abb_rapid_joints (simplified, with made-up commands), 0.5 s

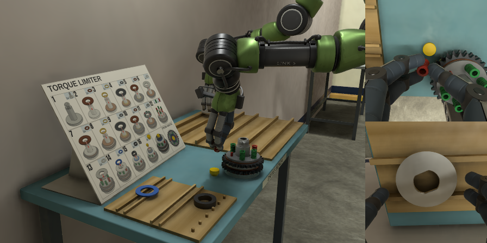R joints 1 22 55 -41 -78 -84, 583 -302 56, 0 0 -100, -3 100 0, 95, tips 0 -57 145, 12 56 147, -12 56 147. L joints 21 -22 110 38 -99 62, 329 238 96, 15 2 -99, -10 -99 -3, 3, tips 0 10 145, 12 -10 146, -12 -10 147. Torso joints 838. Base. Camera 14 1018 392, 46 -85 -28, -88 -47 0
T_ROB_R: MoveAbsJ [1.3,21.9,54.8,-40.8,-77.9,-83.6], v10, fine, tool0;
T_ROB_R: g_MoveTo 95.2;
T_ROB_R: Set_thumb [0.0,-56.5,145.2];
T_ROB_R: Set_index [11.5,55.7,146.6];
T_ROB_R: Set_middle [-11.5,55.9,146.6];
T_ROB_L: MoveAbsJ [20.9,-21.7,110.1,37.6,-99.1,62.4], v10, fine, tool0;
T_ROB_L: g_MoveTo 2.7;
T_ROB_L: Set_thumb [0.0,9.8,144.8];
T_ROB_L: Set_index [11.5,-10.4,146.4];
T_ROB_L: Set_middle [-11.5,-9.7,146.6];
Set_torso [837.6];
Set_base [0.0,0.0,0.0];

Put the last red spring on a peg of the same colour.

T_ROB_R: MoveAbsJ [1.3,22.0,54.7,-40.8,-77.9,-83.5], v10, fine, tool0;
T_ROB_R: Set_thumb [0.0,-57.4,145.1];
T_ROB_R: Set_index [11.5,55.4,146.7];
T_ROB_R: Set_middle [-11.5,56.3,146.7];
T_ROB_L: MoveAbsJ [12.3,-25.2,113.6,40.0,-89.2,88.4], v100, fine, tool0;
T_ROB_L: g_MoveTo 0.0;
T_ROB_L: Set_thumb [0.0,2.5,141.7];
T_ROB_L: Set_index [11.5,-3.7,143.7];
T_ROB_L: Set_middle [-11.5,-2.7,143.4];
